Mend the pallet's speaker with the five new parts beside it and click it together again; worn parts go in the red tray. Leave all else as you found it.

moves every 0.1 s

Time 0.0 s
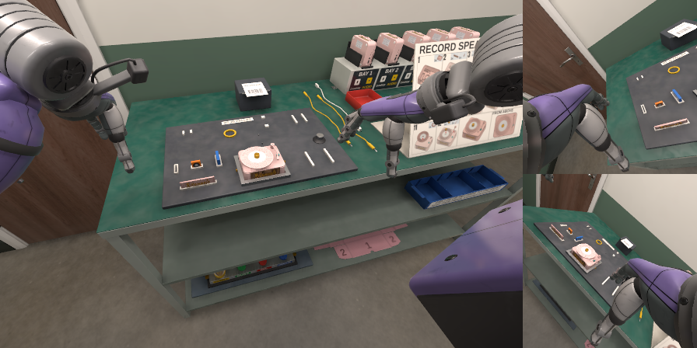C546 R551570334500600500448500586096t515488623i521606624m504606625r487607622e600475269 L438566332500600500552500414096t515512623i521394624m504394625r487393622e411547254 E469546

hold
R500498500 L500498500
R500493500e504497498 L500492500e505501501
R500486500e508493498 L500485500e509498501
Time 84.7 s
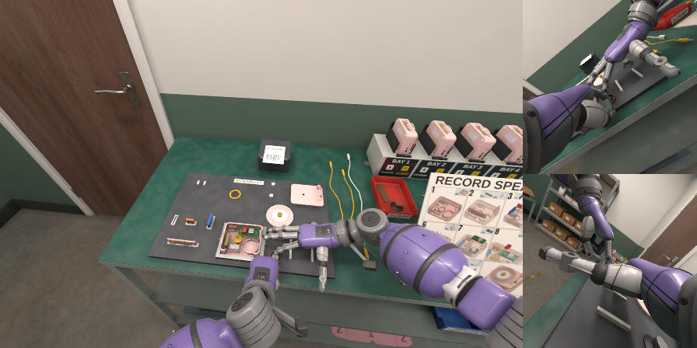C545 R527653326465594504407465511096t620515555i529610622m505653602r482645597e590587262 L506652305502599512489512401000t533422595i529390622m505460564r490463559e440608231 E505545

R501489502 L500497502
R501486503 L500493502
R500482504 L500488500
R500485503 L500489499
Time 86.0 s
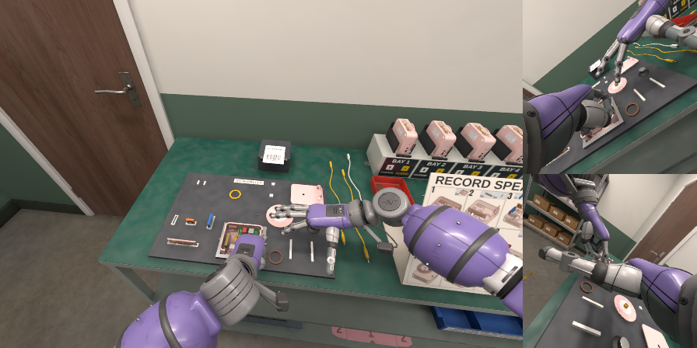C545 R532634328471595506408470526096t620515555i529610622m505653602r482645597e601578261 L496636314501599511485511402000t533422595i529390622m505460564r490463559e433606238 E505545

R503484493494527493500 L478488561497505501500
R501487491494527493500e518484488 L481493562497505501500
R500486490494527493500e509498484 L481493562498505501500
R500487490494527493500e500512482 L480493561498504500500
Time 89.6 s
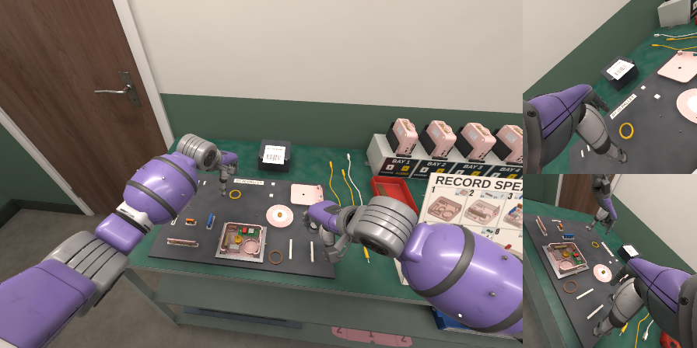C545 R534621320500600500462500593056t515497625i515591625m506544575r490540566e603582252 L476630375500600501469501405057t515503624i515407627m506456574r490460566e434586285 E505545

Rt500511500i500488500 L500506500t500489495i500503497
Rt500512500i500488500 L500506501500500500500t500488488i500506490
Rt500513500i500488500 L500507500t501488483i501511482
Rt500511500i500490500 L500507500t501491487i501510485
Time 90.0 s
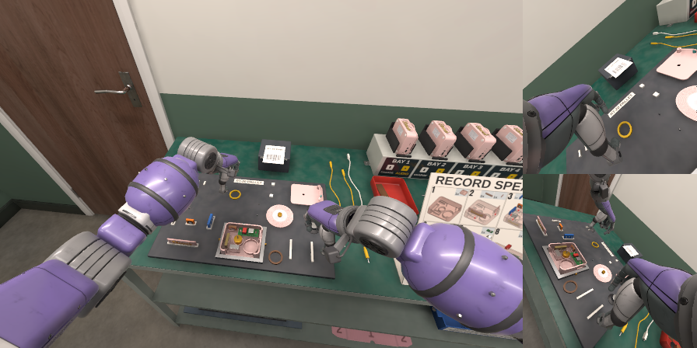C545 R534621320500600500462500593032t515513624i515576625m506544575r490540566e603582252 L476633375500600500469500405035t516487613i516419615m506456574r490460566e435586285 E505545

Rt500510500i500495500 L500508500t501489493i501509492
Rt500499500i500497500 L500508500t500490498i501510498
Rt501516497i502481495m500500498r500500498 L500509500t501489500i502512500
Rt500502500i500499500m500500499r500500499 L500509500i501510500
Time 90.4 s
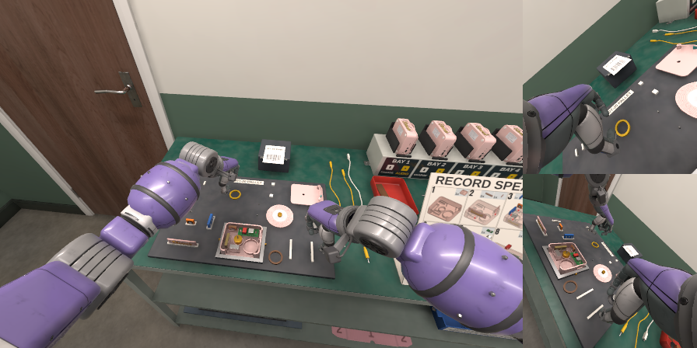C545 R534621320500600500462500593011t516526623i516561623m506544574r490540565e603582252 L476636375500600500469500405013t517473607i518434608m506456574r490460566e436587284 E505545

Rt500505500i500498500 L500509500i500505500
Rt499497501i498509502m500500501r500500501 L500509500t500497500i500503500
Ri499505501 L500509500t499501498i501506498m500500499r500500499
L500509500t499505500i500501500m499500500r500499500
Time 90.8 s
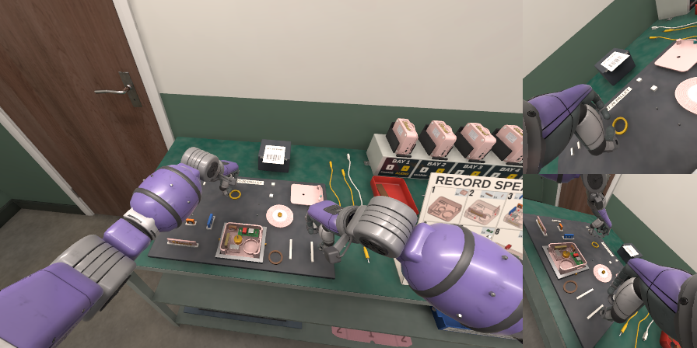C545 R534621320500600500462500593017t515524624i515569626m506544574r490540566e603582252 L476640375500600500469500405007t517470606i518440607m506456574r490460566e437587284 E505545

L500508500t500499500m500500501
L500508500t502489496i502508496m500500499r500500499
L500508500t501500500i500499500m500500499r500501500
L500507500t500500501m500500501
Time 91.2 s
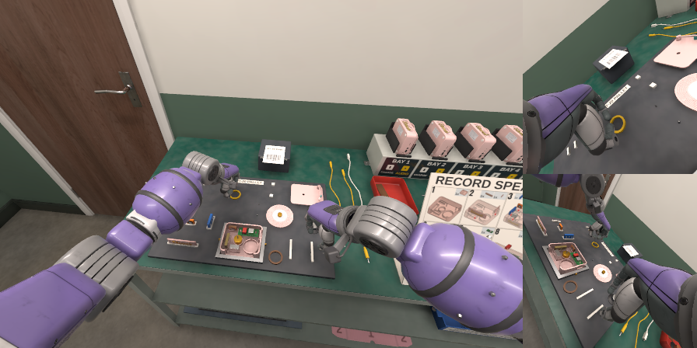C545 R534621320500600500462500593018t515524624i515570626m506544574r490540566e603582252 L476643375500600500469500405004t518468605i519441606m506456573r490460566e438588284 E505545

L500508499m500500501r500500501
L500507500
L500506500499500500500
L500505500
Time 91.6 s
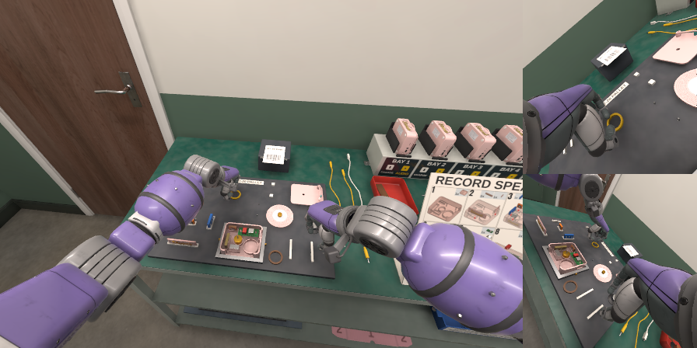C545 R534621320500600500462500593018t515524624i515570626m506544574r490540566e603582252 L476646375500600500469500405006t518468607i518438607m506456574r490460566e439588284 E505545

L500506500
L500505500
L500505500
L501504500
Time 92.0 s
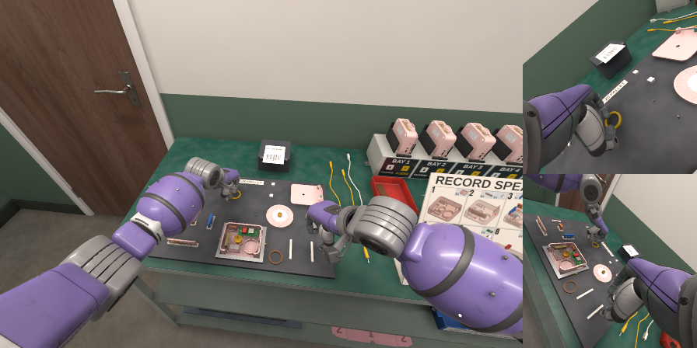C545 R534621320500600500462500593018t515524624i515570626m506544574r490540566e603582252 L476648375500600500469500405006t518468607i518438607m506456574r490460566e440588284 E505545

L501504500
L500503500
L499503500
hold
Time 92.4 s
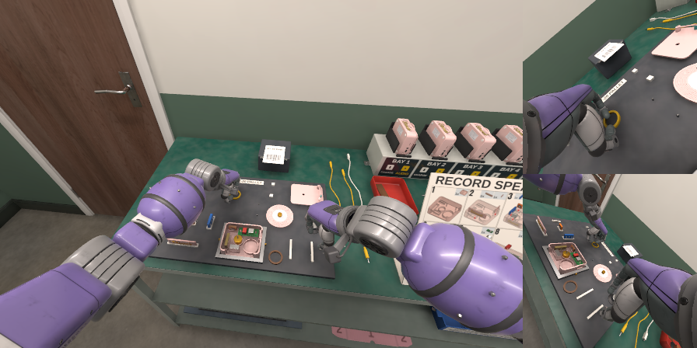C545 R534621320500600500462500593018t515524624i515570626m506544574r490540566e603582252 L476649375500600500469500405006t518468607i518438607m506456574r490460566e440588284 E505545

L500501500
hold
hold
L500504500
L500507500501499501500
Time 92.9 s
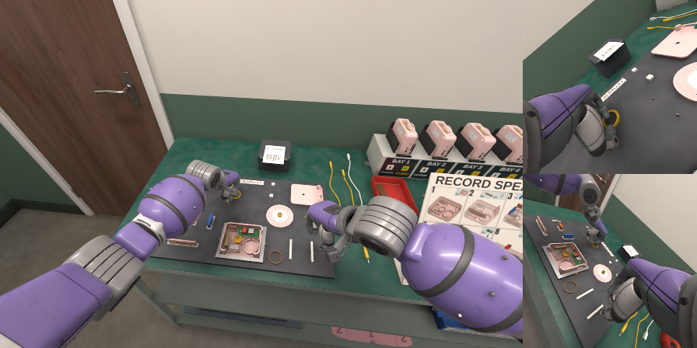C545 R534621320500600500462500593018t515524624i515570626m506544574r490540566e603582252 L476651375500600500469500405006t518468607i518438607m506456574r490460566e440588284 E505545

L500509500
L500508500500500500500
L500505500
hold
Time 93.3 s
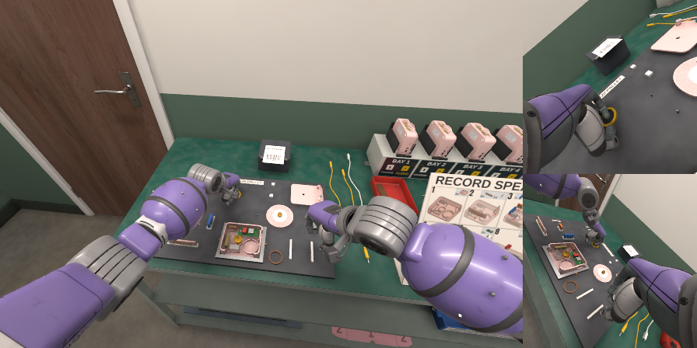C545 R534621320500600500462500593018t515524624i515570626m506544574r490540566e603582252 L476653375500600500469500405006t518468607i518438607m506456574r490460566e442588284 E505545

hold
Lt500495500i500504501
hold
Li501505500
Li501506500
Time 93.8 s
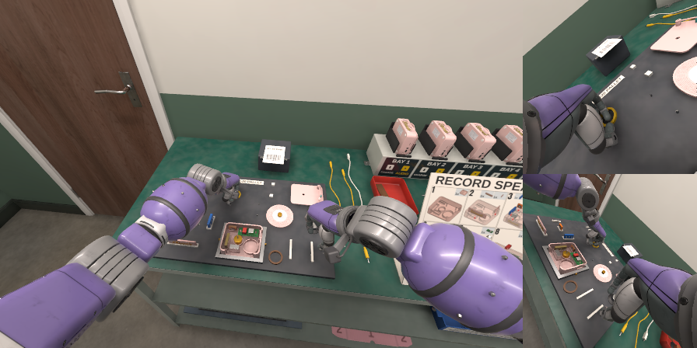C545 R534621320500600500462500593018t515524624i515570626m506544574r490540566e603582252 L476653375500600500469500405000t518463607i519442608m506457574r490460566e442588284 E505545

Li501506500
Lt500499500i500505500
Lt500498500i500504499
Lt500501499i500502499
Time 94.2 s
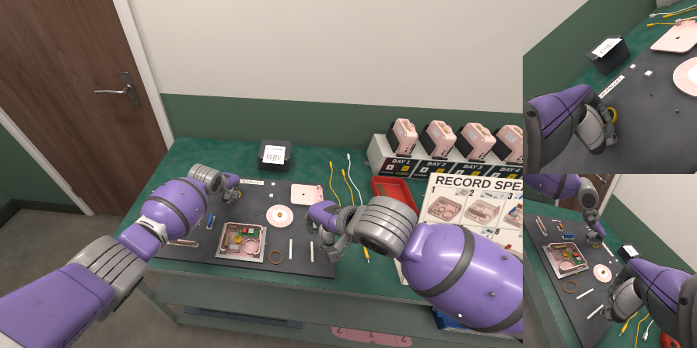C545 R534621320500600500462500593018t515524624i515570626m506544574r490540566e603582252 L476653375500600500469500405000t518463607i519447609m506457574r490460566e442588284 E505545

Lt500499498i501504497m500500499r500500499
Lt500496497i501505496m500500497r500500497
L500499500t501497498i501503498m500500497
L500497500t501496498i501504498m500500497r500500497
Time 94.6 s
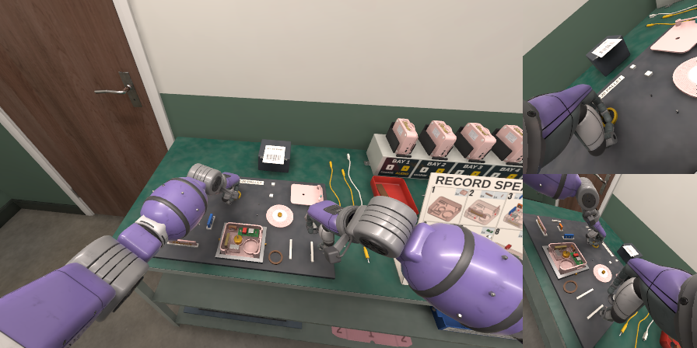C545 R534621320500600500462500593018t515524624i515570626m506544574r490540566e603582252 L476653375500600500469500405000t518463606i519448608m506457571r490460564e442588284 E505545

L500488500t501495498i501505498m500500497r500500497
L500472500i501506497m500500497r500500497
L504465488500498500500t501494497m500500497r500500497
L510471466500496501500
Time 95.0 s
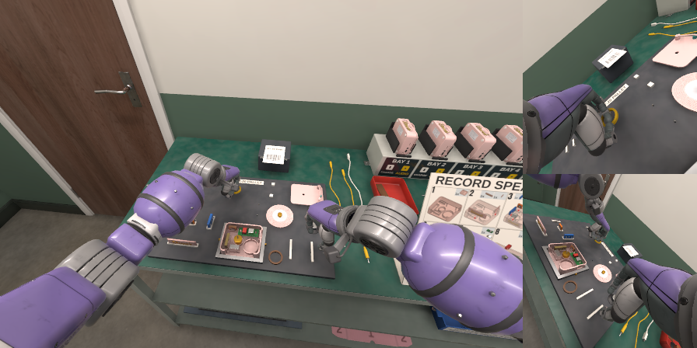C545 R534621320500600500462500593018t515524624i515570626m506544574r490540566e603582252 L478642371500600500471500404000t518463606i520448608m506456567r490460560e438589283 E505545

L517483446500494501500t501493497i501506496m500500497r500499497
L521492436500493500500e488523459
L522498431499492500500m500500497e493523457
L522501432499492500500m500499498r500499499e499521456
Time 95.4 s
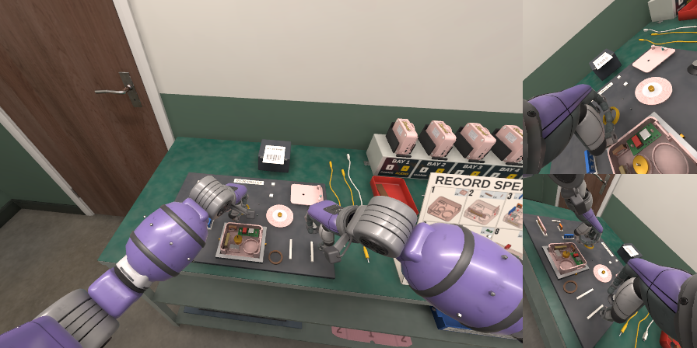C545 R534622320500600500462500593018t515524624i515570626m506544574r490540566e603582252 L486639346499600501480500402000t518463606i522448608m506456564r490459557e433598267 E505545

L522504434499492500500e504519457
L520507441500493500500
L515516457499495500500i499507496m500499499r499499499
L507525478
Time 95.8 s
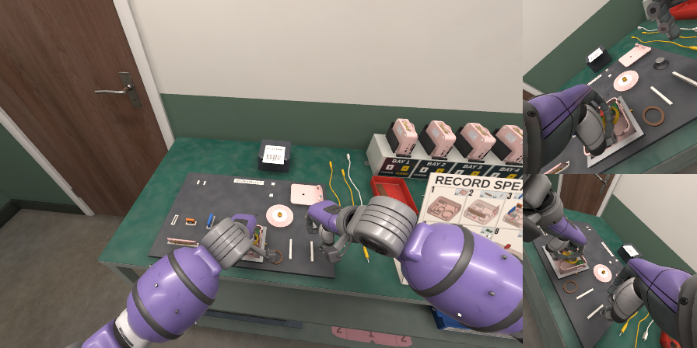C545 R534622320500600500462500593018t515524624i515570626m506544574r490540566e603582253 L493643326499600500489500401000t518463606i521449609m506455563r490457556e435605251 E505545

L502524494
hold
hold
L500500500
hold
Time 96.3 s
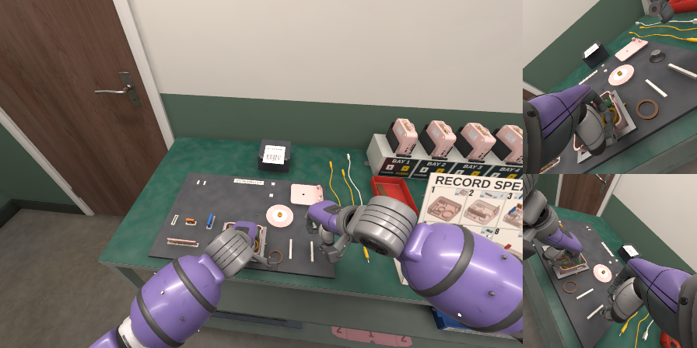C545 R534622320500600500462500593018t515524624i515570626m506544574r490540566e603582252 L493648325499600500489500401000t518463606i520449609m506455562r489457556e435605249 E505545

L500501501501500502500
L500501501502500507500
L500501501502500508500
L500502501501500505500
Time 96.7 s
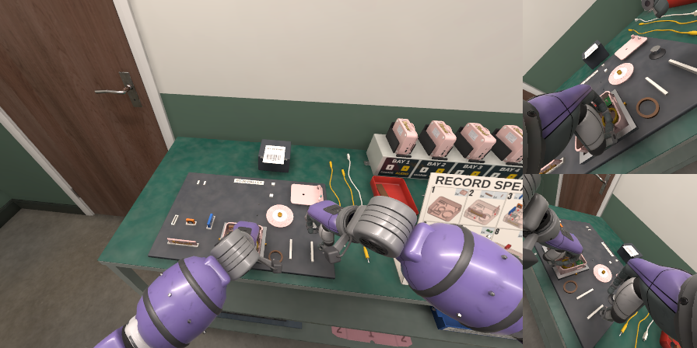C545 R534622320500600500462500593018t515524624i515570626m506544574r490540566e603582252 L492648325492600502489501401000t518463606i520449609m506455562r489457556e437606249 E505545

L500503500
R500500500 L500503500
L500503500
hold
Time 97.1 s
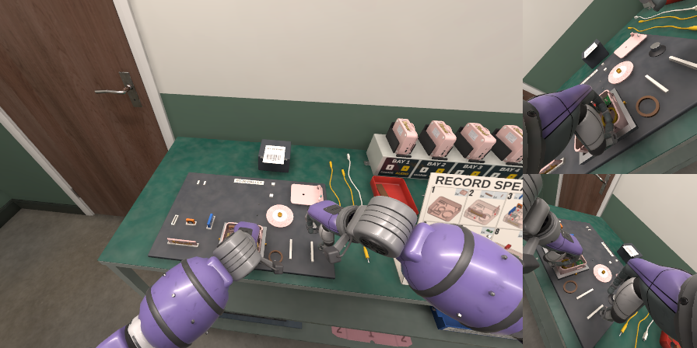C545 R534622320500600500462500593018t515524624i515570626m506544574r490540566e603582252 L492650326491600502489501401000t518463607i520449609m506455562r489457556e438606250 E505545

L500502500
hold
hold
hold
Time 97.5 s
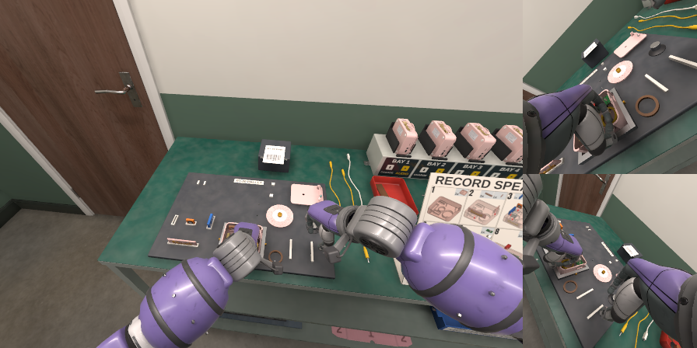C545 R534622320500600500462500593018t515524624i515570626m506544574r490540566e603582252 L492650326491600502489501401000t518463607i520449608m506455562r489457556e438606249 E505545

R504506514500505500500 Lt501496498i500503498
R508512530500510500500 Lt500500499i500501500
R513517546500515500500 L500500500t500501500i500499500
R515520553500517500500 Lt500502500i500498500
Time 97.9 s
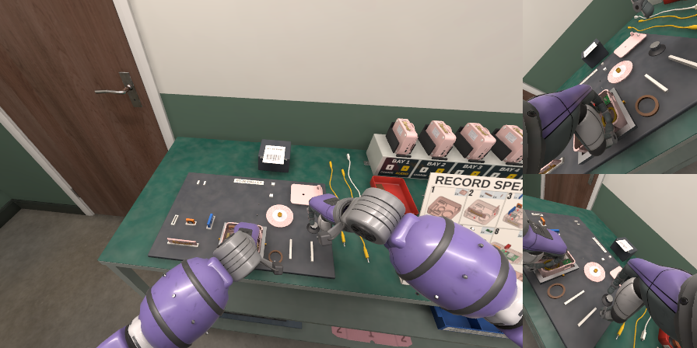C545 R537626331500600500474500597018t515524624i515570626m506544574r490540566e598584256 L492650326491600502489501401000t518463606i520449609m506455562r489457556e438606249 E505545

R513527546500515500500 Lt500503500i500496500m500500501
R509533534500512500500 Lt500507501i499490500m500501505r500502505
R505534519 Lt500505500m500501506r500501505
R502529507 Lt500501500i498494500m500500506r501501505
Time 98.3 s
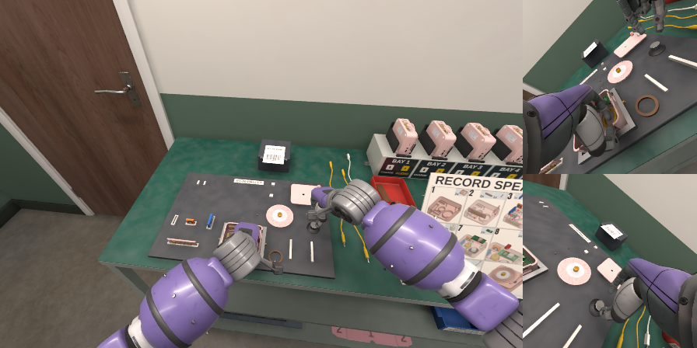C545 R541638346499600499490501600018t515524624i515570626m506544574r490540566e589588262 L492650325491600502489501401007t518469607i519440608m506456567r489459560e438606249 E505545

R501518500 L500497500m500500506r501501505
L500493500m500501505r500501505
L500481500i500500499
L496470500500501500500m500500502
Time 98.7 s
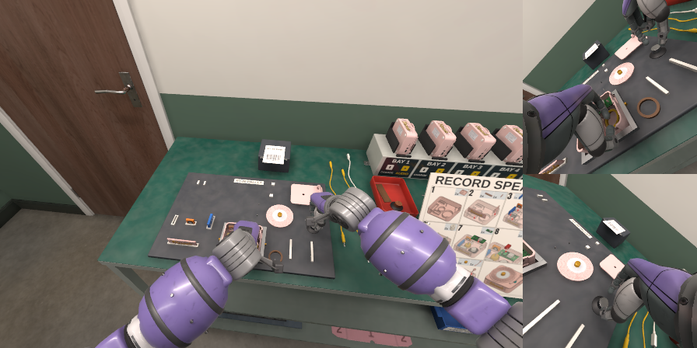C545 R541642346500600500490500600018t515524624i515570626m506544574r490540566e588589261 L492646325491600502489501401006t518468607i518438608m506457573r490460565e438605250 E505545

L482464503499505499500e477492510
L464464506499510499500
L448471509498515498500
L440478510498518497500
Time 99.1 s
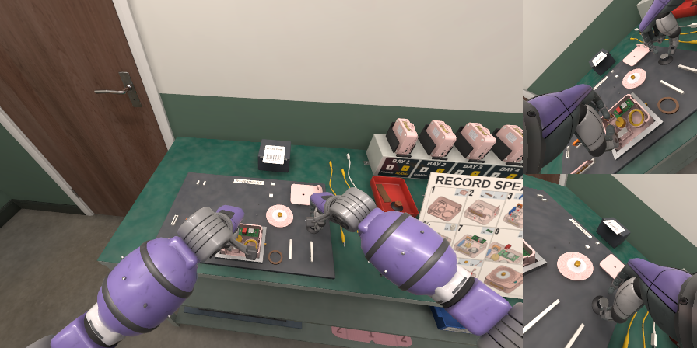C545 R541642346500600500490500600018t515524624i515570626m506544574r490540566e588589261 L480633327493600502477500403006t518468607i518438608m506456574r490460566e423600253 E505545

L438482510498518496500
L439482510499518496500
L445483509499516497500
L452485508498514497500
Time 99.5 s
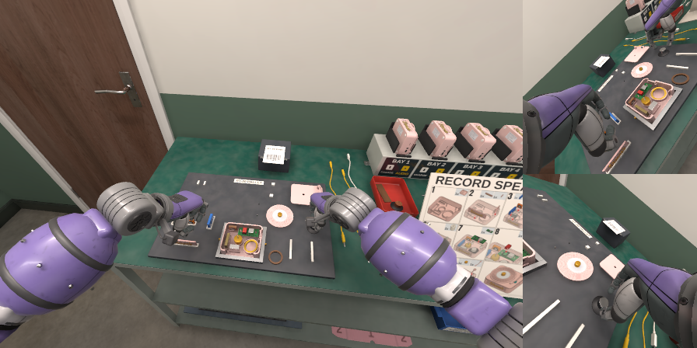C545 R541642346500600500490500600018t515524624i515570626m506544574r490540566e588589261 L456625331497600502453500412006t518468607i518438608m506456574r490460566e399584251 E505545

L462489506498511498500
L471491505499508498500
L484495503
hold
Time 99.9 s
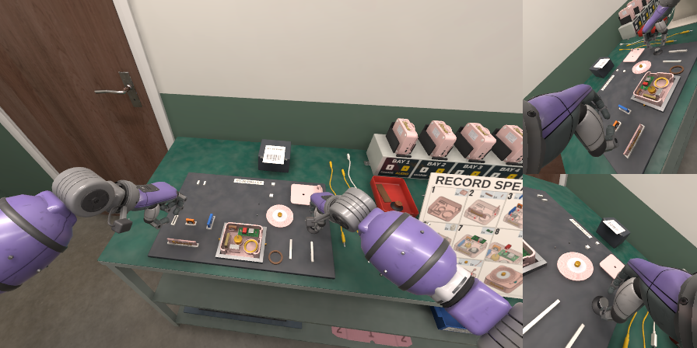C545 R541642346500600500490500600018t515524624i515570626m506544574r490540566e588589261 L444622333500600500443500418006t518468607i518438608m506456574r490460566e391574250 E505545

L500501500500501500500
hold
L500500499500500500500
hold
